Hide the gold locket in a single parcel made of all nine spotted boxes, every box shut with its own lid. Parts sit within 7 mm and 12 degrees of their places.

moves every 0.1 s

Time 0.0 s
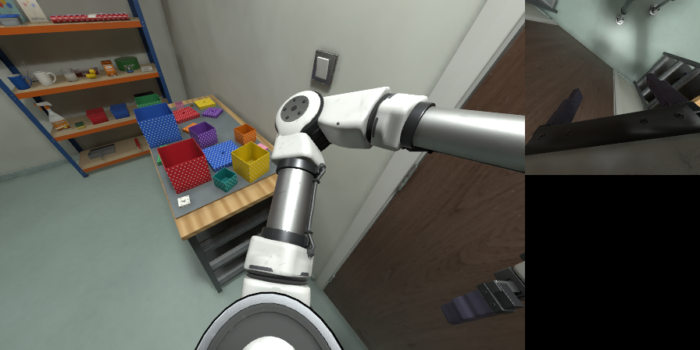C544 R577575261500600499400500508110e520541328

hold
B500501500
B501504500
B502508500
B503512500
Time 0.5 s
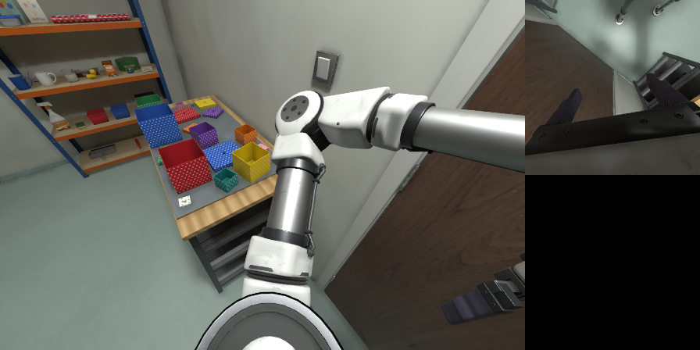C544 R577575261500600499400500508110e520541328

B504516500
B505520501
B506524501
B507527501
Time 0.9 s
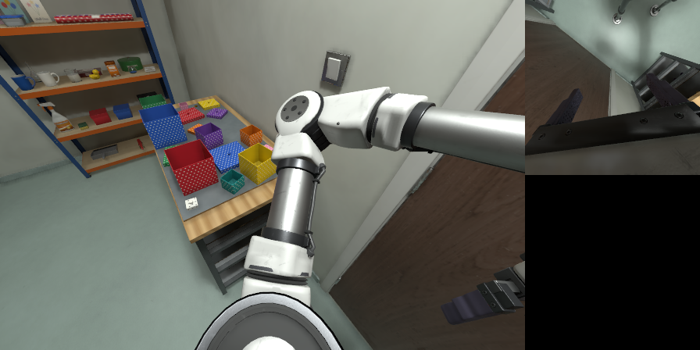C544 R577575261500600499400500508110e520541328

B507530500
B508533500
B509536500
B510539501
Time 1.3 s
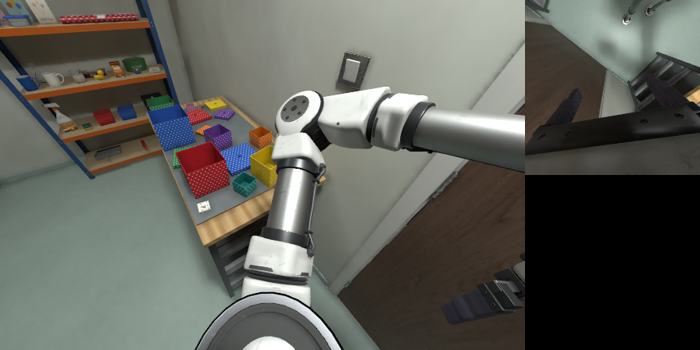C544 R577575261500600499400500508110e520541328

B510541501
B510543501
B511544501
B511546501
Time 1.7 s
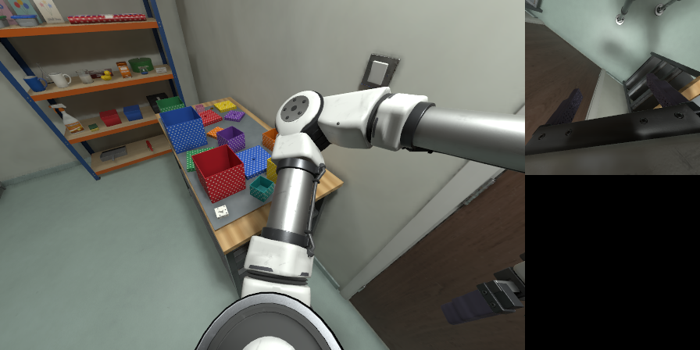C544 R577575261500600499400500508110e520541328

B512547500
B512547500
B512547501
B511547501
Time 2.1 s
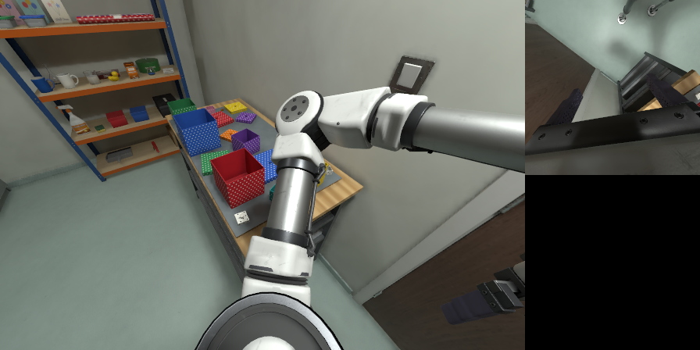C544 R577575261500600499400500508110e520541328

B511546501
B511545501
B511544501
B510543500
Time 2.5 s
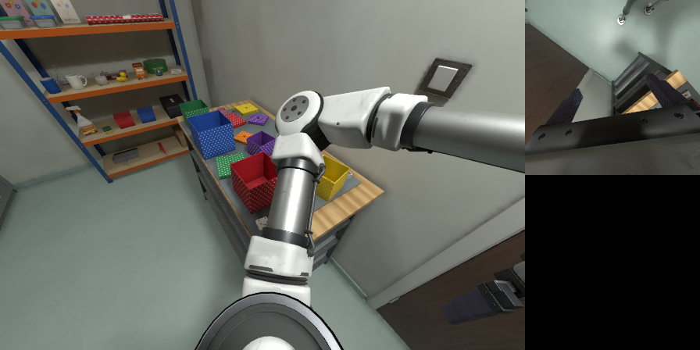C544 R577575261500600499400500508110e520541328

B510541500
B509538501
B509535501
B508533501
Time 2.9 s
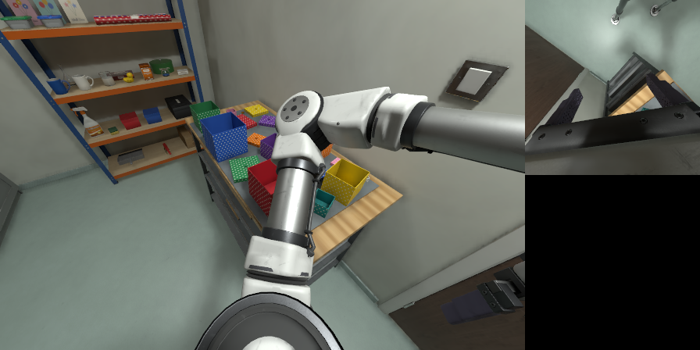C544 R577575261500600499400500508110e521541328

B508530500
B506527500
B505523500
B505519501
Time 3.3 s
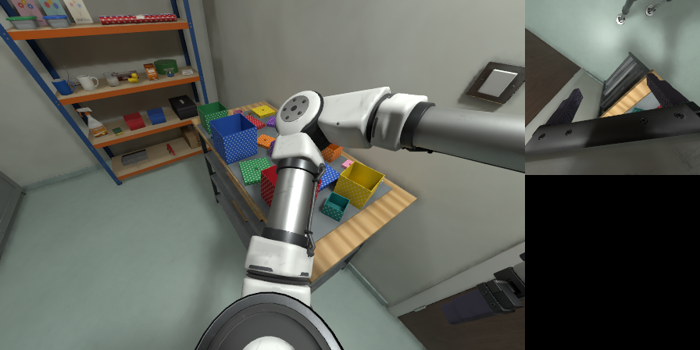C544 R577575261500600499400500508110e520541328

B504515501
B503511500
B502507500
hold
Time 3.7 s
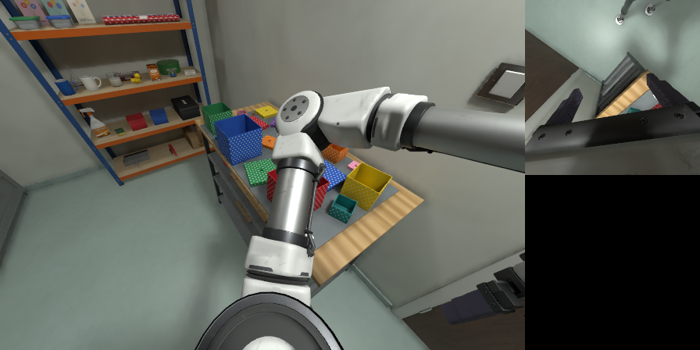C544 R577575261500600499400500508110e521541328

B500502500
B501503498
B502505497
B503507496
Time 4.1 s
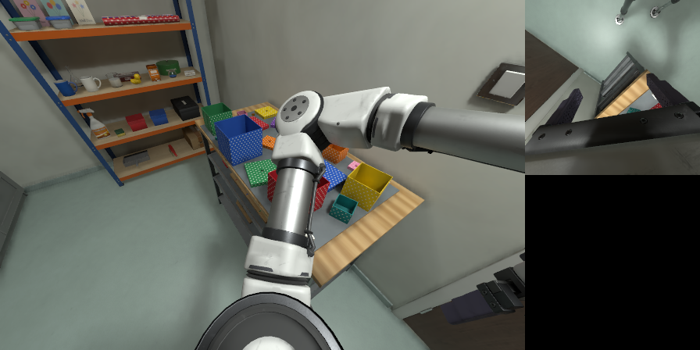C544 R577575261500600499400500508110e520541328

B504510495
B505512493
B506514492
B507516490
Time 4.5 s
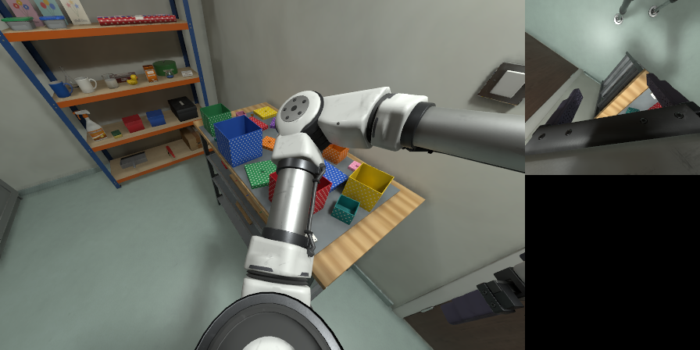C544 R577575261500600499400500508110e520541328

B508518489
B508519488
B509521488
B510524486
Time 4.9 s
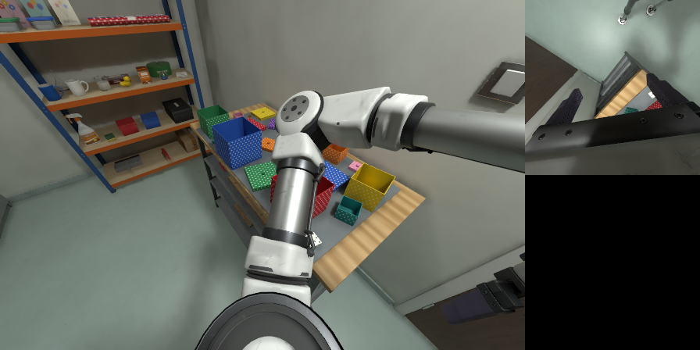C544 R577575261500600499400500508110e520541328

B511526485
B512528484
B513529483
B513531482
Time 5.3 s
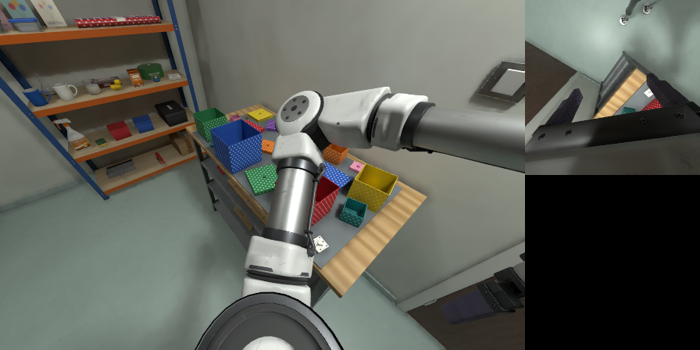C544 R577575261500600499400500508110e520541328

B514532481
B515534480
B516536478
B516538478
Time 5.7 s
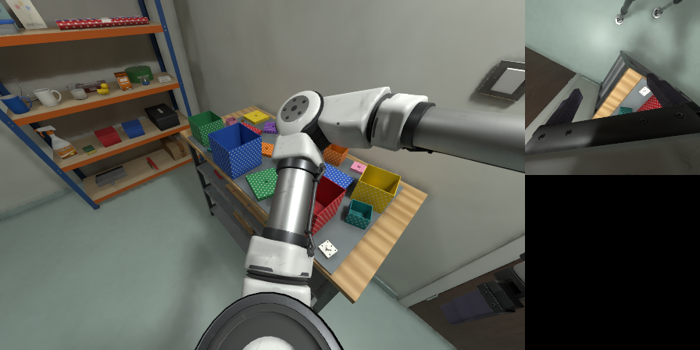C544 R577575261500600499400500508110e520541328

B517539477
B518540477
B518541475
B518542475
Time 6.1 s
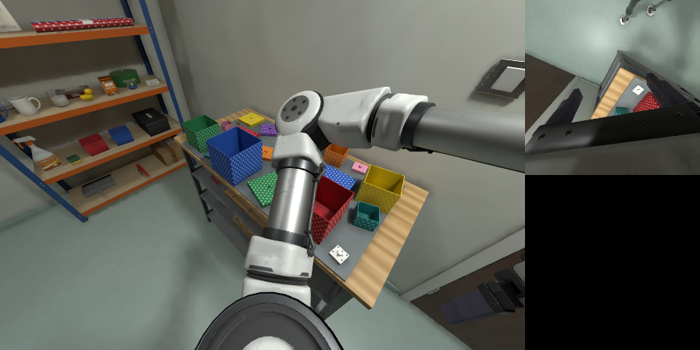C544 R577575261500600499400500508110e520541328

B519543474
B520544474
B520545473
B520546473
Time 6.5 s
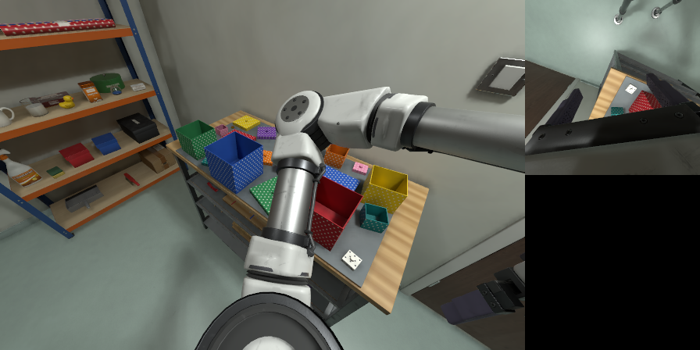C544 R577575261500600499400500508110e520541328

B521547473
B521547472
B522548472
B522548471
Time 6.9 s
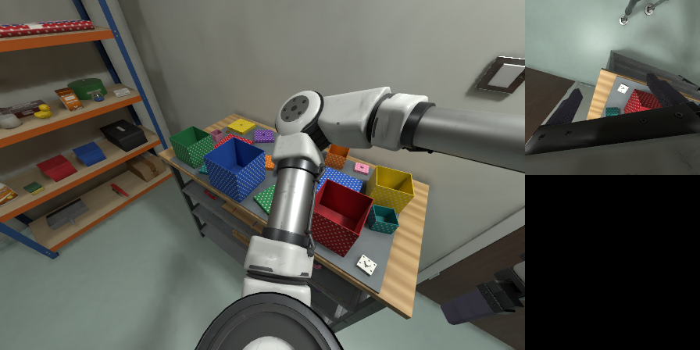C544 R577575261500600499400500508110e520541328

B522548471
B521548471
B521549471
B522549471
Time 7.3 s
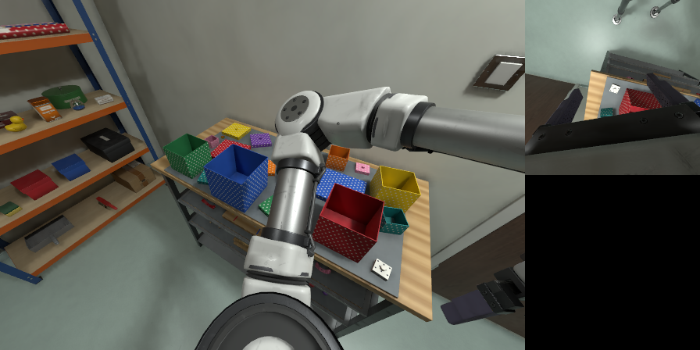C544 R577575261500600499400500508110e520541328

B522549471
B522549472
B521549472
B521548472
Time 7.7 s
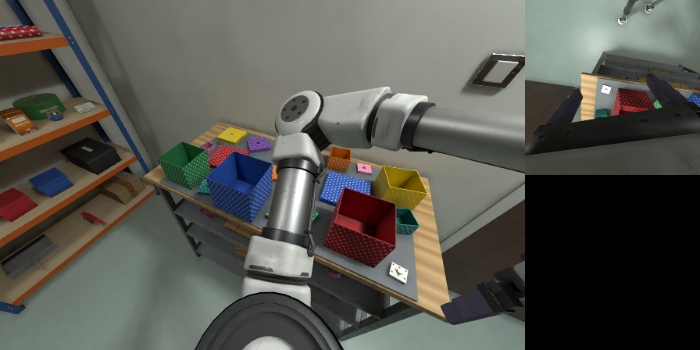C544 R577575261500600499400500508110e520541328

B521547471
B521547472
B521546472
B520546473
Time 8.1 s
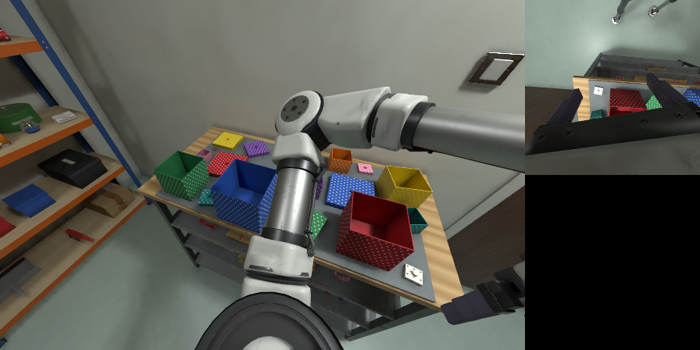C544 R577575261500600499400500508110e521541328

B520545473
B519544474
B519543475
B519542476
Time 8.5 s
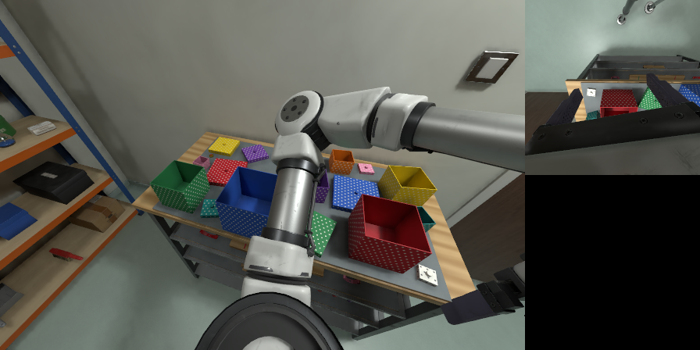C544 R577575261500600499400500508110e520541328

B518541476
B517539477
B517538477
B516536478
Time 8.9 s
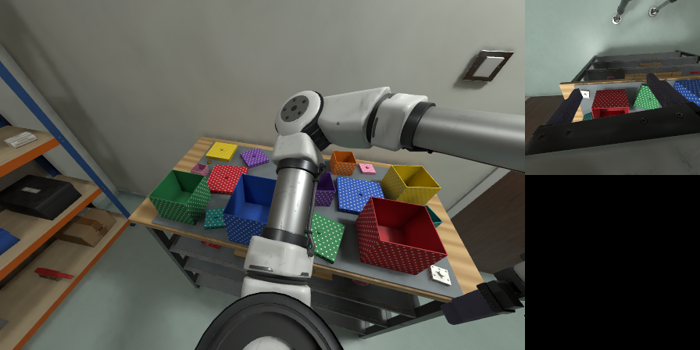C544 R577575261500600499400500508110e520541328

B515535479
B514534481
B514532481
B514530482
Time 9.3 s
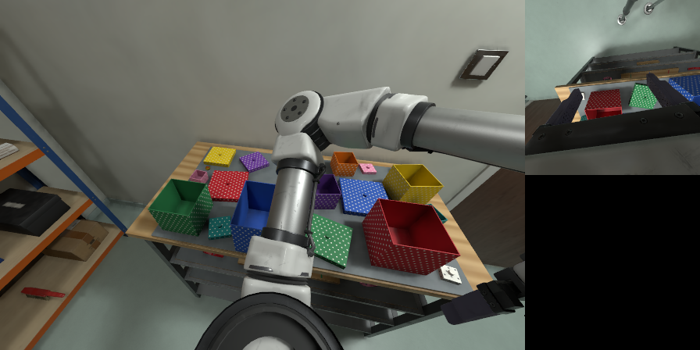C544 R577575261500600499400500508110e521541328

B513528483
B512527484
B510525485
B509523487
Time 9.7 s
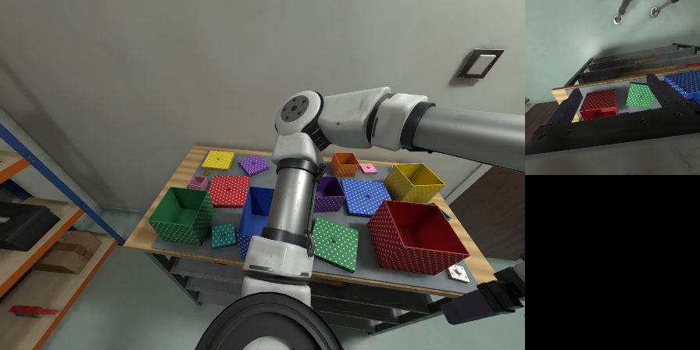C544 R577575261500600499400500508110e521541328

B509521488
B509519489
B508517490
B506515491
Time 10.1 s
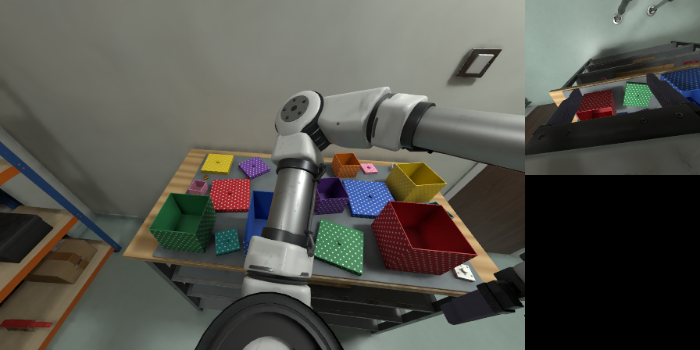C544 R577575261500600499400500508110e521541328

B505513492
B504511494
B504509495
B503506496
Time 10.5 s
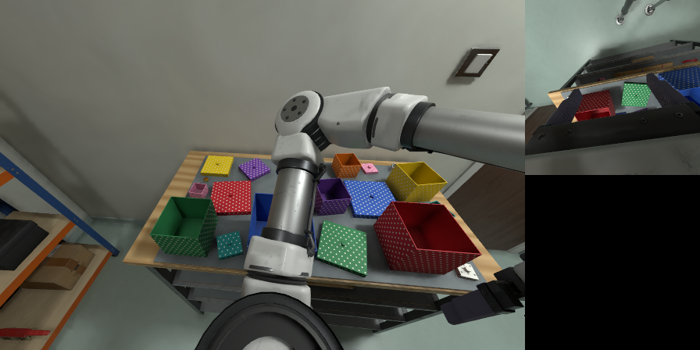C544 R577575261500600499400500508110e521541328

B502504497
hold
hold
hold
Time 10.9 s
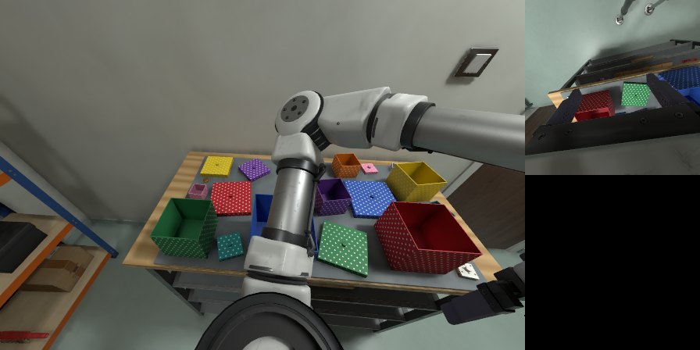C544 R577575261500600499400500508110e520541328

R505504505500496500460
R509508509500491500460
R512510513500486500460
R513511514500483500500
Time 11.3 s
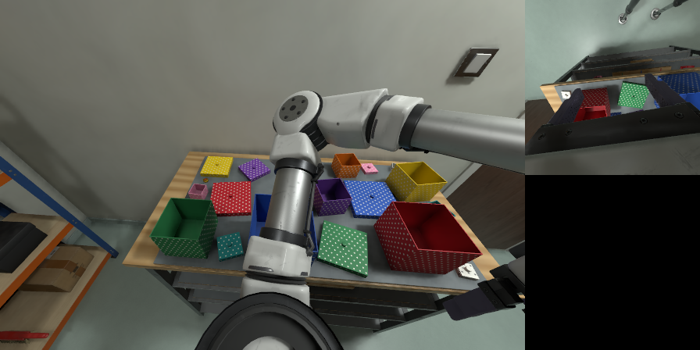C544 R581578265500600499400500494098e519541328

R514512514500481500460
R514512514500481500460
R514511515500481500460
R513511515501481500462
